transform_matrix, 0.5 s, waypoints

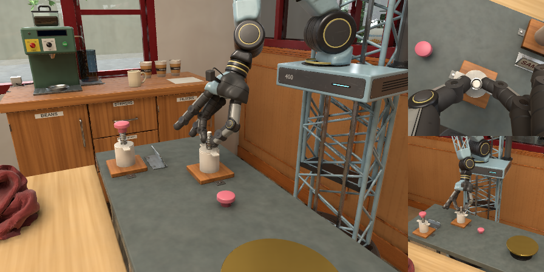R 595 63 108, 50 7 -86, 18 -98 3, 13, tips 0 -20 175, 30 102 174, 0 17 178, -30 95 176. Camera 1034 708 393, -51 -79 -34, -84 55 -2
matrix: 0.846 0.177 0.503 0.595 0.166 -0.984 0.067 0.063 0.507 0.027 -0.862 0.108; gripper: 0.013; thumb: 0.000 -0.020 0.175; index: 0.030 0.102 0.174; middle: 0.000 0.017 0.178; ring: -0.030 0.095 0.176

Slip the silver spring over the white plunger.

matrix: 0.846 0.186 0.499 0.594 0.175 -0.982 0.068 0.064 0.503 0.030 -0.864 0.104; gripper: 0.001; thumb: 0.000 -0.011 0.172; index: 0.030 0.108 0.170; middle: 0.000 0.004 0.173
